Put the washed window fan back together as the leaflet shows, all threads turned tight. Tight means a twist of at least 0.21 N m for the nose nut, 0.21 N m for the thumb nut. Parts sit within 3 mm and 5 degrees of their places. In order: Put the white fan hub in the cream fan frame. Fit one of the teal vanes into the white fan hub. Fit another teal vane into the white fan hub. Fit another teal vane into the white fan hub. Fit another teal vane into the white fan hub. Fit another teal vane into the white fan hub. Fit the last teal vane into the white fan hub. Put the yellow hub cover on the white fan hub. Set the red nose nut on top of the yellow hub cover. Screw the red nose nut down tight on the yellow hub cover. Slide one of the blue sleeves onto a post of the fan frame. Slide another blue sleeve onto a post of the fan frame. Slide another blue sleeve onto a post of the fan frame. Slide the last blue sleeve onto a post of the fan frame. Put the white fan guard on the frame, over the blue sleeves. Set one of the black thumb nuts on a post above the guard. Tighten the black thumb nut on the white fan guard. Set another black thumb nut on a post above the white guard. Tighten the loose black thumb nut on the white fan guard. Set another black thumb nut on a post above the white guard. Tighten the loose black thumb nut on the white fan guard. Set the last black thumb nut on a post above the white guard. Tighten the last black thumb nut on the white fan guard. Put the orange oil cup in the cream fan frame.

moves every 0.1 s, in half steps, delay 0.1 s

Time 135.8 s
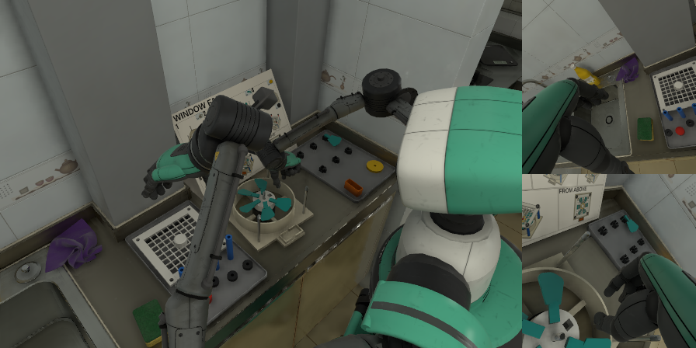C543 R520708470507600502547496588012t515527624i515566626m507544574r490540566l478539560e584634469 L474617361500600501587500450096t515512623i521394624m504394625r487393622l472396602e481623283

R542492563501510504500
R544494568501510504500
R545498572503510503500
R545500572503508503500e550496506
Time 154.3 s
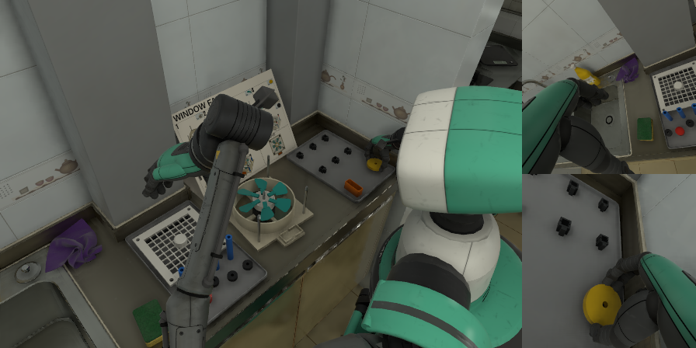C543 R601727506500600499461501592050t515513624i524578625m506579625r490540558l479541553e670645432 L474617361500600501587500450096t515512623i521394624m504394625r487393622l472396602e481623284

R433458466e496510507
R416462456
R411466454t500515498r499501499
R413468455
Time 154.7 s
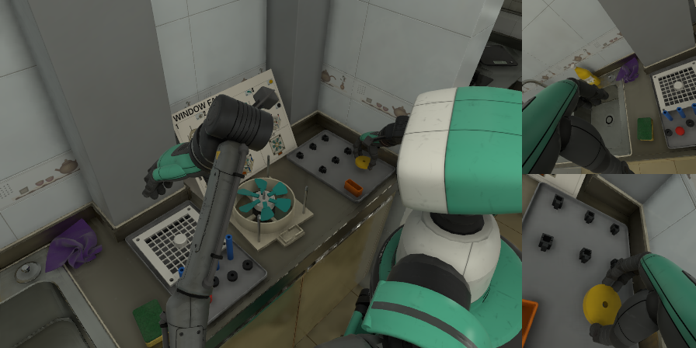C543 R585718498500600500461500592050t515513624i524578625m506579625r490541556l478542551e667646436 L474618361500600501587500450096t515512623i521394624m504394625r487393622l472396602e481623283

R413468453e466506548
R411470454r500502499e455504558
R416472456e448494562
R420474457e445488560
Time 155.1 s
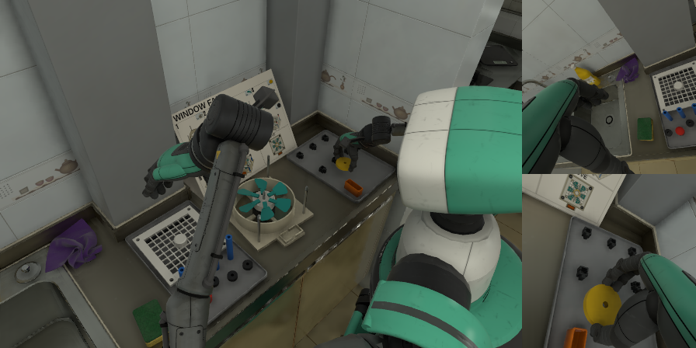C543 R566712489500600500461500592050t514513624i524578625m506579625r490543556l478542551e658646448 L474617361500600501587500450096t515512623i521394624m504394625r487393622l472396602e481623283

R420476457e435486561
R416478456498500501500
R415480454
R415482454
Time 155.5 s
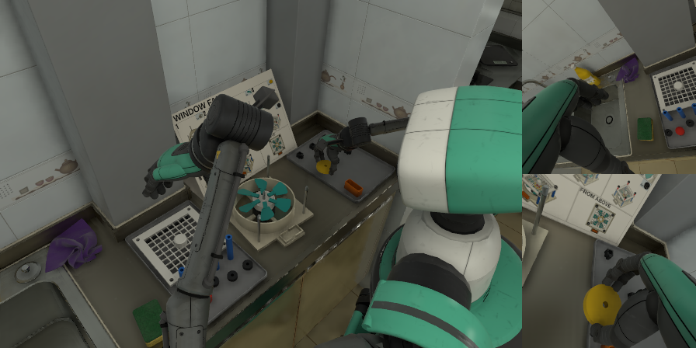C543 R551708481500600500461500592050t514513624i524578625m506579625r490543555l478542551e647643458 L474617361500600501587500450096t515512623i521394624m504394625r487393622l472396602e481623283

R413484453
R413488453
R415490454t502515498m500492498
R415492454
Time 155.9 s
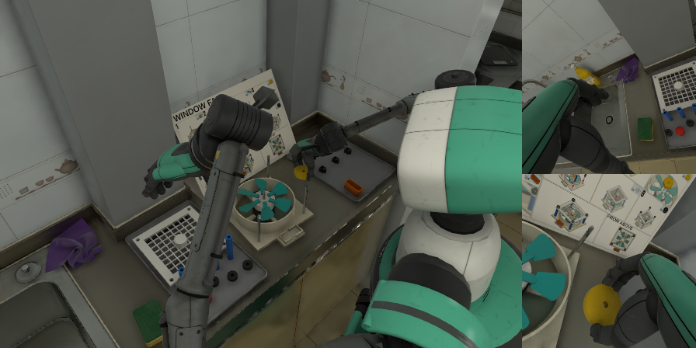C543 R532705471500600500461500592050t514513624i524578625m506579625r490543555l478542551e625636469 L474618361500600501587500450096t515512623i521394624m504394625r487393622l472396602e481623283

R413494453
R413496453
R413498453
R420502457
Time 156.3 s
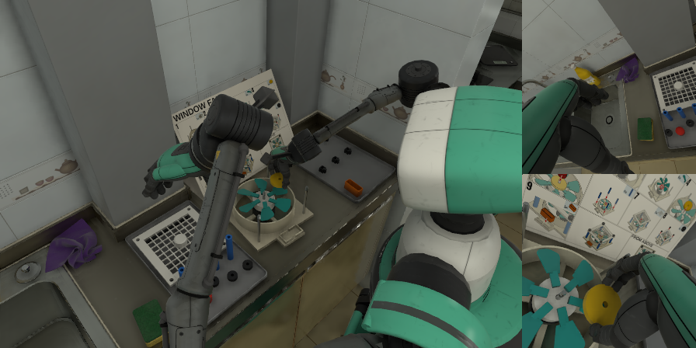C543 R511703461500600500461500592050t515513624i524578625m506578625r490543555l478542551e596631471 L474618361500600501587500450096t515512623i521394624m504394625r487393622l472396602e481623283

R450514473
R483524491498500501500
R500520500
hold
